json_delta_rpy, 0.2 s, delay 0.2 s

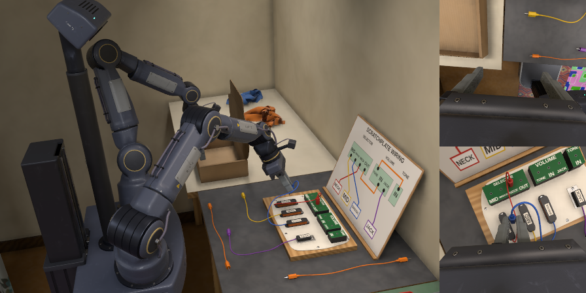R 562 156 111, 43 -15 -89, -32 -95 0, 12. L 288 360 198, 8 0 -100, 0 -100 0, 110. Base. Camera 160 -1200 975, 11 89 -44, 98 -17 -8

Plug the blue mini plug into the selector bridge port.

{"right": {"position": {"x": 26.5, "y": -0.4, "z": -8.8}, "rotation": {"roll": -0.9, "pitch": -5.2, "yaw": 5.4}, "grip": 0.00}}
